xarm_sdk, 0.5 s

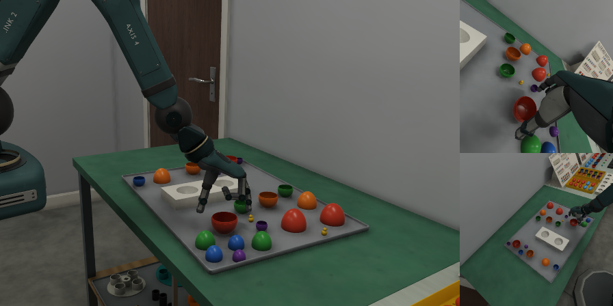R 462 -242 66, 0 0 -100, 84 -54 0, 64, tips 15 -8 124, 15 98 125, 6 43 74. Base. Camera -111 -878 440, 65 71 -28, 75 -67 3
arm.set_servo_cartesian([461.9, -242.4, 65.7, 179.9, -0.1, 57.0])
arm.set_gripper_position(565)
arm.move_thumb(14.9, -8.3, 124.1)
arm.move_index(14.8, 97.6, 125.1)
arm.move_middle(6.3, 43.5, 74.5)
base.move(0.0, 0.0, 0.0)

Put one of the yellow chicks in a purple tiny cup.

arm.set_servo_cartesian([525.2, -244.2, 68.9, 180.0, -0.1, 60.5])
arm.set_gripper_position(262)
arm.move_thumb(16.0, 15.4, 106.8)
arm.move_index(17.1, 71.9, 107.0)
arm.move_middle(6.6, 43.3, 74.3)
